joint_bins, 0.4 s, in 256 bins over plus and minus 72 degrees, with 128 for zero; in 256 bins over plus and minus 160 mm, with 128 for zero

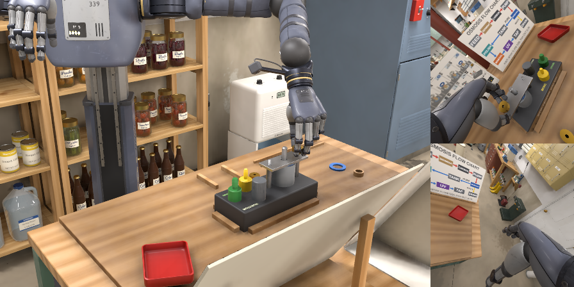R joints 113 21 -88 105 -103 91 -96, 507 -5 1224, 0 0 -100, 100 0 0, 96, tips 15 -12 123, 21 106 124, 4 106 125, -13 107 122, -28 104 102. L joints 103 95 -117 103 71 -42 24, 465 530 980, -1 0 -100, -99 -13 1, 27, tips 15 -25 124, 24 -68 126, 6 -68 126, -10 -41 66, -21 -39 60. Torso joints 763. Base. Camera 1510 294 1445, -92 4 -40, 4 100 0

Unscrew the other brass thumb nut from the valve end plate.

128 128 128 128 128 128 128 255 128 128 128 128 128 128 128 128 128 128 128 128 128 128 128 126 126 130 116 170 130 64 73 128 128 128 128 128 128 128 128 128 128 128 128 128 128 128 128 128 128 128
